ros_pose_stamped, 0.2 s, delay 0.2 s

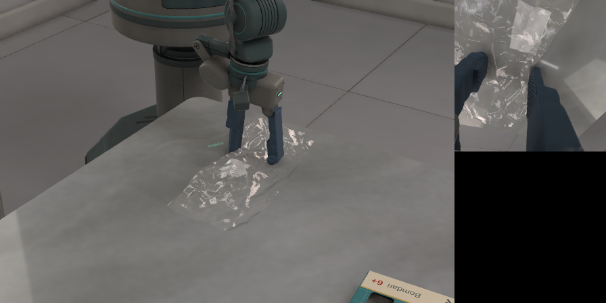R 499 11 464, -6 -9 -99, -60 -80 11, 60. Camera 1603 -235 1127, -84 17 -51, 20 98 0
pose: {position: {x: 0.4990, y: 0.0109, z: 0.4642}, orientation: {x: 0.947, y: -0.316, z: -0.015, w: 0.053}}
gripper: {position: 0.0603}

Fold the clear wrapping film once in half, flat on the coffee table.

pose: {position: {x: 0.4977, y: 0.0102, z: 0.4597}, orientation: {x: 0.948, y: -0.316, z: -0.015, w: 0.045}}
gripper: {position: 0.0602}
